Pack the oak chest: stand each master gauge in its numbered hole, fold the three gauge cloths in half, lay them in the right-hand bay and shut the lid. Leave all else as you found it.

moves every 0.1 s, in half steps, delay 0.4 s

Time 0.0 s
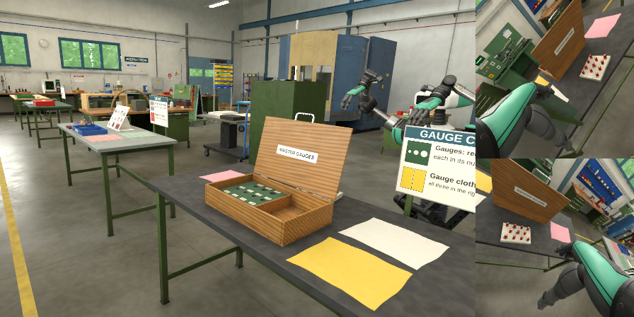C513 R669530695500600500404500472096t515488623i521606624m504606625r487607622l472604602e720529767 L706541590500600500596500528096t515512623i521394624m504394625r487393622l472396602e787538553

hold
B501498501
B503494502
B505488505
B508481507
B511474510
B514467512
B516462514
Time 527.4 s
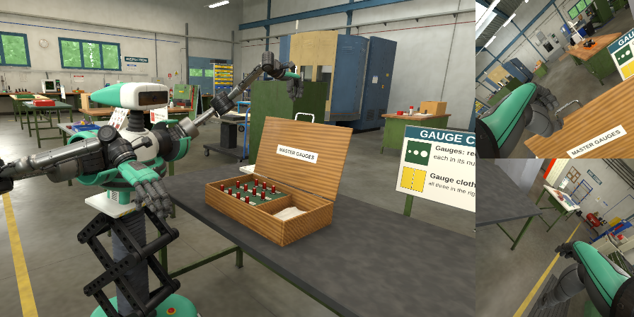C513 R446579433514598490582483446096t515488623i521606624m504606625r487607621l472604602e340562434 L565511588530592525429539441024t515473624i521434625m504433625r487433622l472431609e482522613

hold
hold
hold
hold
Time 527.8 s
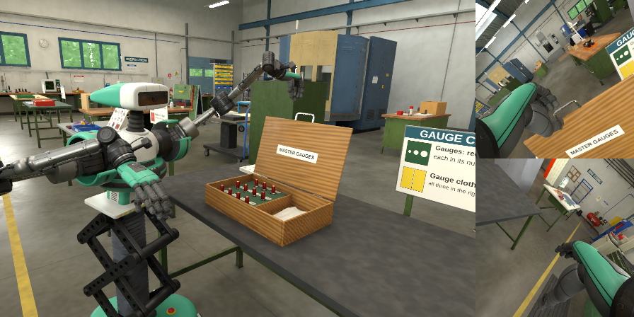C513 R446580432514599491582483446096t515488623i521606624m504606625r487607621l472604602e339562434 L565511586530592525429539441024t515473624i521434625m504433625r487433622l472431609e482522612

hold
hold
hold
hold
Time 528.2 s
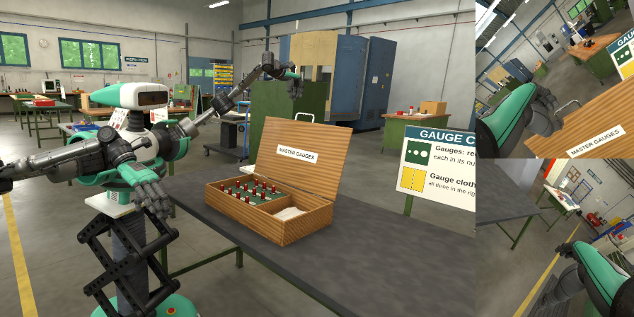C513 R446580432514599490582483446096t515488623i521606624m504606625r487607621l472604602e339562434 L565511587530592525429539441024t515473624i521434625m504433625r487433622l472431609e482522613

hold
hold
hold
hold
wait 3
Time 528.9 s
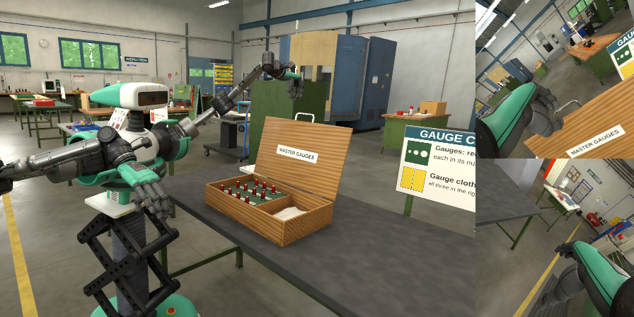C513 R446580432514599490582483446096t515488623i521606624m504606625r487607621l472604602e339562434 L565511587530592525429539441024t515473624i521434625m504433625r487433622l472431609e482522613

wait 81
L505502506
L514506515
L528514526
L539520533
L546522540500502500500
L546524540
L543528535
L536532530
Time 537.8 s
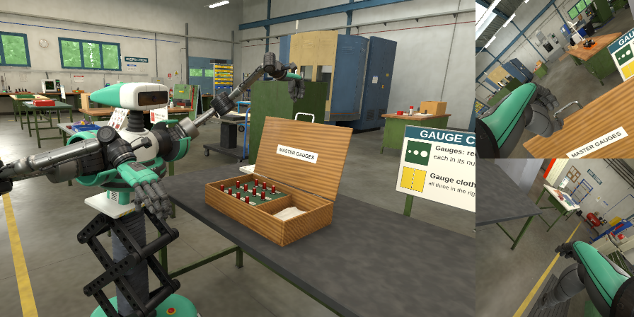C513 R446580432514599490582483446096t515488623i521606624m504606625r487607621l472604602e339562434 L567513589530592525429539441024t515473624i521434625m504433625r487433622l472431609e483523613

L527534522
L518534516
L510528510
L505518506
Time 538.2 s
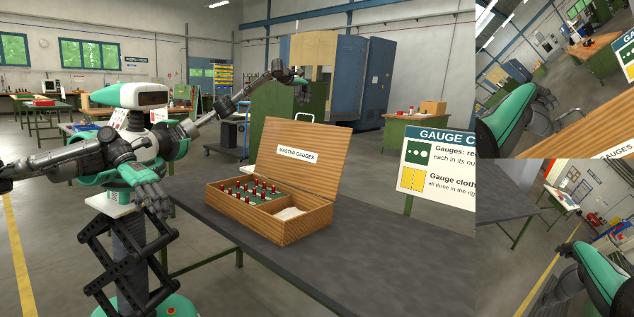C513 R446580432514599490582483446096t515488623i521606624m504606625r487607621l472604602e339562434 L576517596530592525428539442024t515473624i521434625m504433625r487433622l472431609e485526615

hold
L500502500
hold
hold
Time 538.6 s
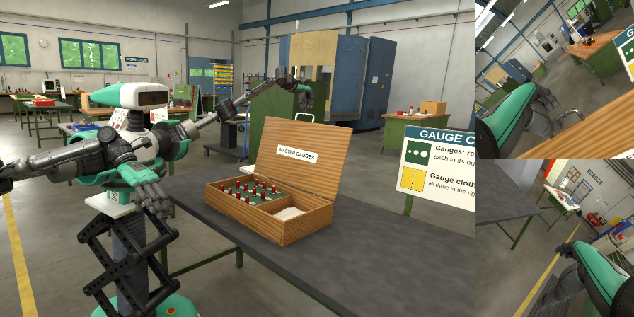C513 R446580432514599490582483446096t515488623i521606624m504606625r487607621l472604602e339562434 L581525601530592525429539442024t515473624i521434625m504433625r487433622l472431609e486530618

hold
hold
hold
hold
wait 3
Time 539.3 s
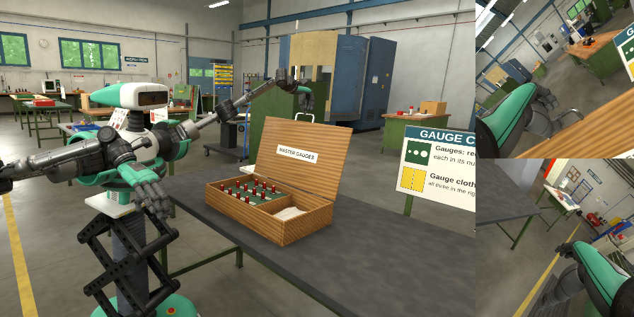C513 R446580432514599490582483446096t515488623i521606624m504606625r487607621l472604602e339562434 L581526601530592525429539442024t515473624i521434625m504433625r487433622l472431609e486531618

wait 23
L500502500
L501506502e496498505
L502510503
L504514505
L504518505
L506520505
L506520505
L505518504
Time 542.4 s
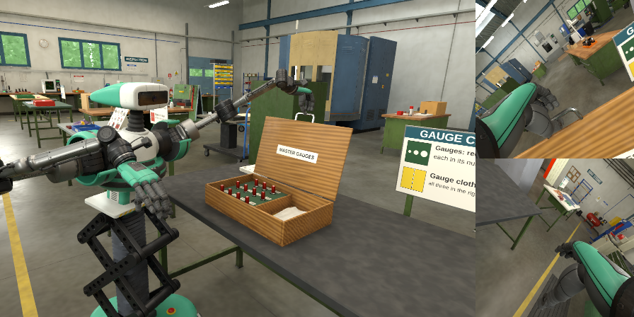C513 R446580432514599490582483446096t515488623i521606624m504606625r487607621l472604602e339562434 L582527601530592525429539442024t515473624i521434625m504433625r487433622l472431609e486531619

L502512503
L501508502
hold
hold
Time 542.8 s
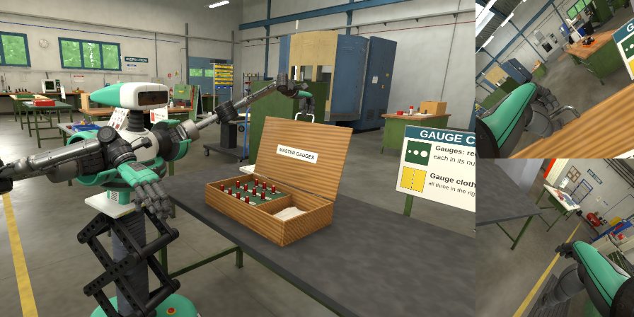C513 R446580432514599490582483446096t515488623i521606624m504606625r487607621l472604602e339562434 L583532602530592525429539442024t515473624i521434625m504433625r487433622l472431609e486533620

hold
Li500499500m500501500r500501500l500501500
Lt500496500i500504500m500505500r500506500l500505500
Li500504500m500505500l500505500
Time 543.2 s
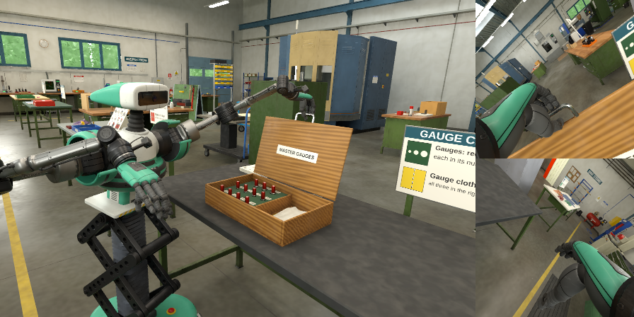C513 R446580432514599490582483446096t515488623i521606624m504606625r487607621l472604602e339562434 L583533602530592525429539442024t515473624i521433625m504433625r487433622l472431609e487534621

Lt500496500i500504500m500506500r500506500l500505500
Lt500496500i500504500m500506500r500506500l500505500
Lt500496500i500504500m500506500r500506500l500505500
Lt500496500i500504500m500506499r500506500l501506500
Lt500496500i500504500m500506499r500506500l501506500
Lt500496500i500504500m500505500l500506500
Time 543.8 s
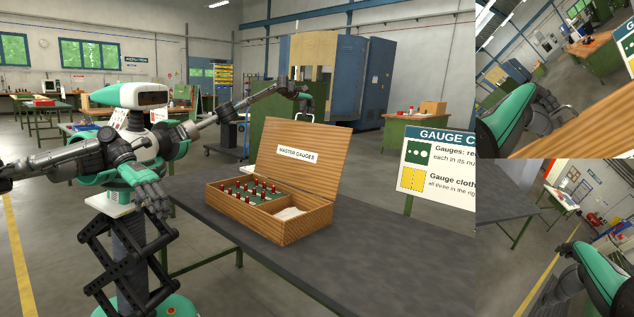C513 R446580432514599490582483446096t515488623i521606624m504606625r487607621l472604602e339562434 L583533602530592525429539442016t515469624i521437625m504438626r487439622l472436609e487534621

Lt500496500i500504500l500501500
Lt500496500i500505500
Lt500495500i500505500
Lt500494498i500502499m500502499r500502499l500502499
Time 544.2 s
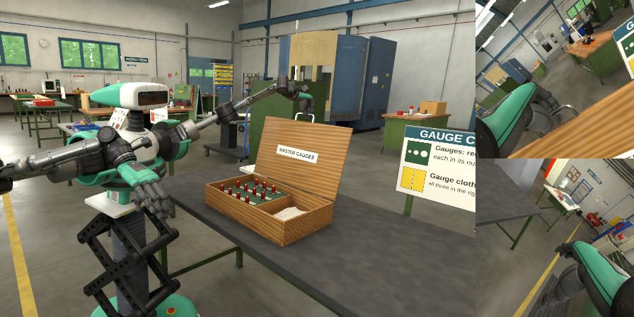C513 R446580432514599490582483446096t515488623i521606624m504606625r487607621l472604602e339562434 L583533603530592525429539442004t515464624i521443625m504447625r487448622l472444610e487534621

Lt502483493i500507496m501505497r501504498
Lt503473486i499512493m501507496r501505498
Lt504472486i499513494m501507497l501502499
Lm500506497l501503499
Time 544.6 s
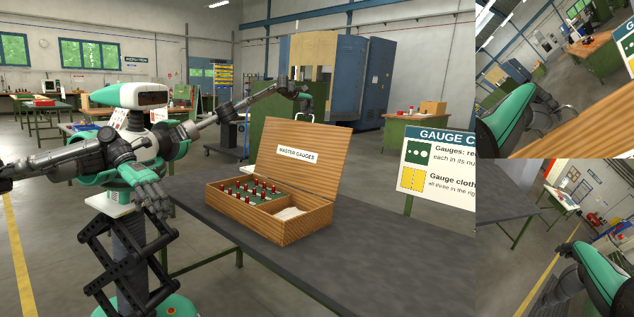C513 R446580432514599490582483446096t515488623i521606624m504606625r487607621l472604602e339562434 L583533602530592525428539442000t515461625i521447626m504449625r487448622l472444610e487534621

Lt503475487
Lt503474487
hold
hold
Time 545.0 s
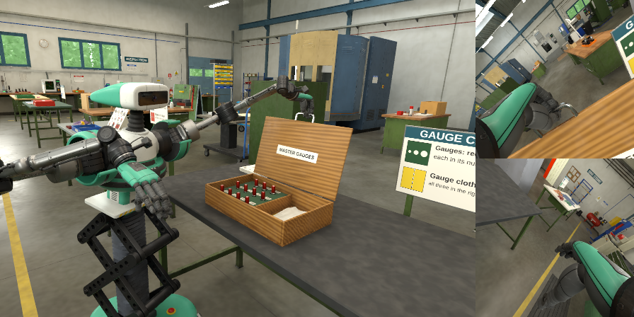C513 R446580432514599490582483446096t515488623i521606624m504606625r487607621l472604602e339562434 L583534602530592525428539442000t515457623i521449624m505452624r487450622l472444609e487534621

Li498512494
Ll502503499
Lt504474487
hold
Ll501502499
hold
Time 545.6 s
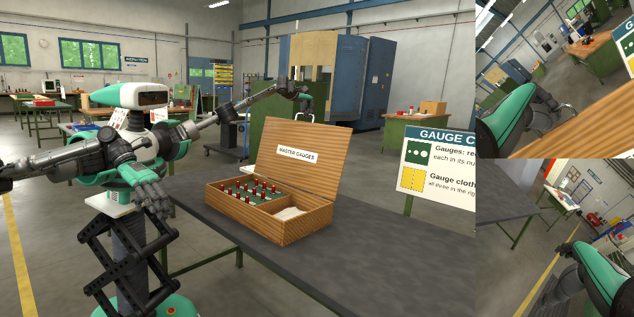C513 R446580432514599490582483446096t515488623i521606624m504606625r487607621l472604602e339562434 L583534602530592525428539443000t515458623i519449624m504453623r487450622l472444609e486534622

L497494500
L492494496
L484492489500500497500
L476490483r501504498
L470488478502498499500
L465490474502498499500
L461490472502498496500
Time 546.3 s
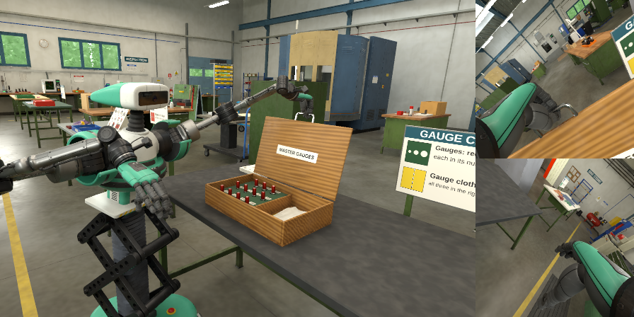C513 R446580432514599490582483446096t515488623i521606624m504606625r487607621l472604602e339562434 L583534602530592525428539442000t515458623i518449624m504453623r487450622l472444609e486534622

L461490472502500496500e493494508
L461492472t504473486r500502499l501502500e492490503
L461494472502498499500e494492502
L461494472502498499500e496494501
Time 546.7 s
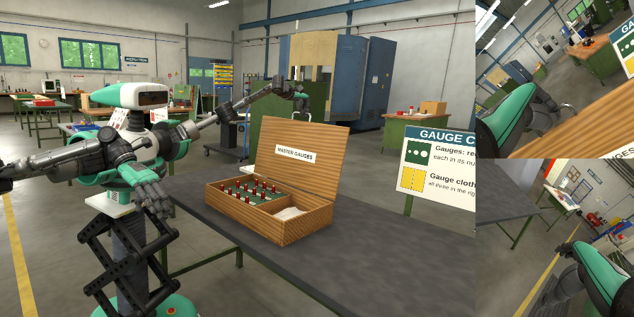C513 R446580432514599490582483446096t515488623i521606624m504606625r487607621l472604602e339562434 L577532597532591526429541443000t515457623i518449624m504453623r488451621l472444609e486533623

L461494472502498496500t504474487e497494500
L461496472l501503499e497496500
L461498472500500497500e499496498
L461498472502500499500e499496498
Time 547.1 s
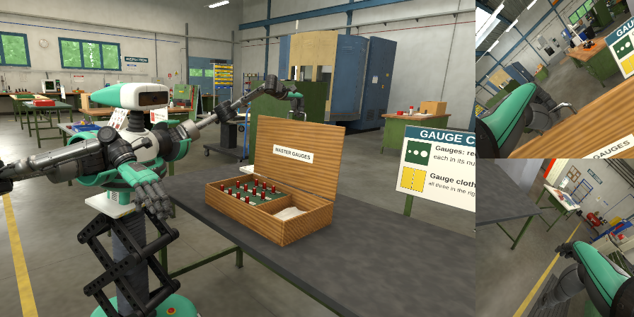C513 R446580432514599490582483446096t515488623i521606624m504606625r487607621l472604602e339562434 L571531592534590528430544444000t515457623i518448624m504453623r488451621l473443609e485532624

L461500472503498498500e499496496
L461502472e499494493
L461502472500500497500e499496496
L461504472500500497500l500502499e498492494
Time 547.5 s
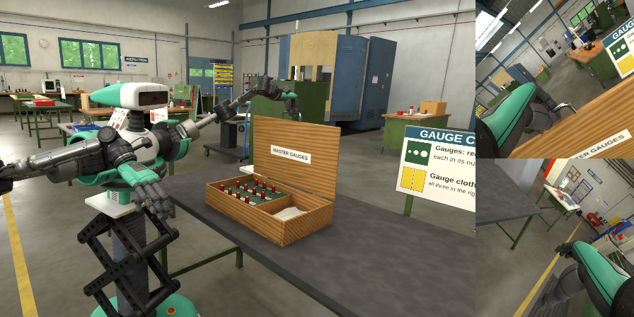C513 R446580432514599490582483446096t515488623i521606624m504606625r487607621l472604602e339562434 L563531585536589529431546445000t515457623i518448624m504453623r487451621l473443609e484532625

L462504474502500496500e491480495
L461506472e484468492
L461506472500498497500r501503499l500501500e479464493
L461508472500498497500e480464490
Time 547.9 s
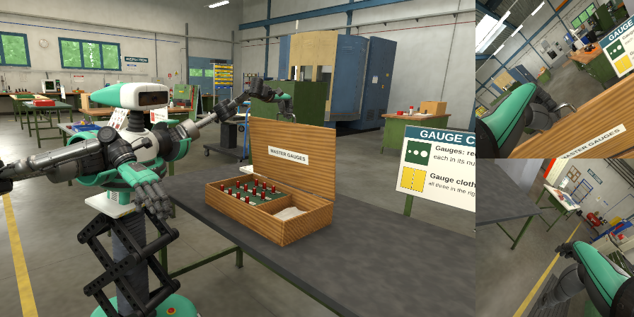C513 R446580432514599491582483446096t515488623i521606624m504606625r487607621l472604602e339562434 L555532579538587530432548446000t515457623i518448624m504454623r487451621l473443609e484531624

L462510474503498498500e480466488
L462510474503500498500e480468488
L462512474i502514494e482470486
L462512474500500497500e482472484
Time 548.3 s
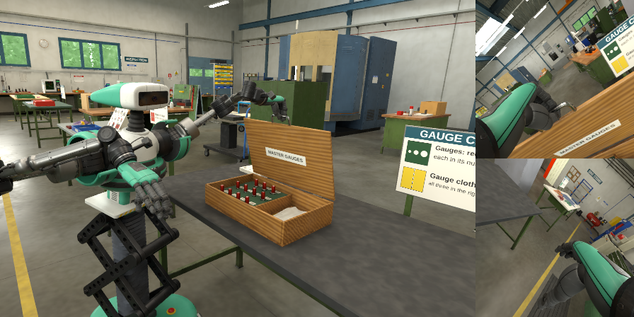C513 R446580432514599490582483446096t515488623i521606624m504606625r487607621l472604602e339562434 L549534574539586532433551446000t515457623i518448624m504454623r488451621l473443609e481526623

L463514475500498497500e482472481
L463514475500498497500e484474479
L463516475502500499500m501505498e486476478
L466516476503500498500e487478477
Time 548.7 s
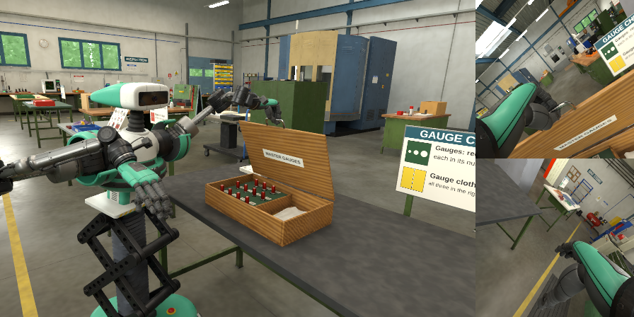C513 R446580432514599490582483446096t515488623i521606624m504606625r487607621l472604602e339562434 L541538568541585533434553447000t515456623i519448624m504454623r488452621l473443609e478519620

L468514479e488482479
L478510484e492486483
L484504489e494492489
L489500496499500498500e496496495
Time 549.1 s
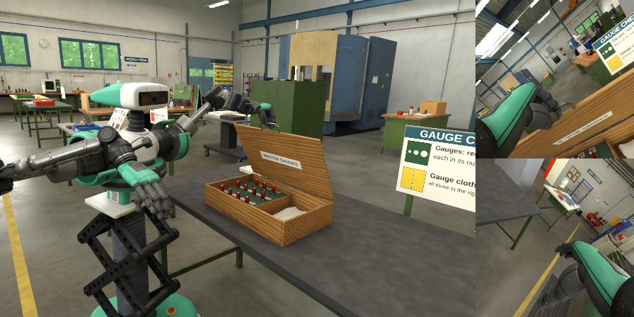C513 R446580432514599490582483446096t515488623i521606624m504606625r487607621l472604602e339562434 L536541564543584534435555448000t515456623i520448624m504454623r488452621l473442609e475514616

hold
hold
hold
hold
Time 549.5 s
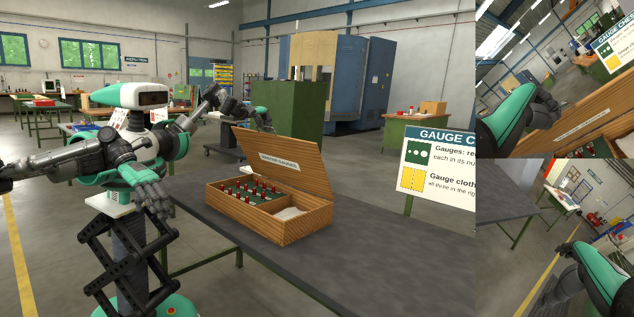C513 R446580432514599490582483446096t515488623i521606624m504606625r487607621l472604602e339562434 L531544560543583535435556448000t516456623i520448624m504454624r488452621l473442609e473512613

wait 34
L493496498
L491500495
L484506489502498499500e495490486
L478510484e490486480
L472516481502500496500e490486477
L470520481e492488476
